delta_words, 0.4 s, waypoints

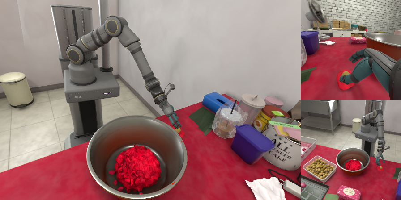R 182 483 563, 67 73 -13, -5 -13 -99, 55, tips 13 6 104, 18 73 105, 4 73 105. Camera 1332, 6 55 83, 99 -11 0

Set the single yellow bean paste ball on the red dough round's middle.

R left 34 up 39 away 17 tipaway 0 open 1t500499500i500500500m500501500
